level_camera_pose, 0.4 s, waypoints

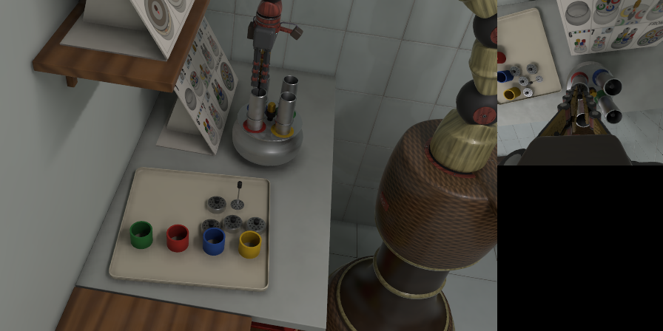R 115 876 1262, 0 100 0, 22 0 98, 10. Camera 1168, 6 69 72, 100 -9 0
R529719566500600500522500598010

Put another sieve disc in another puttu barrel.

R529724565500600500522500598000
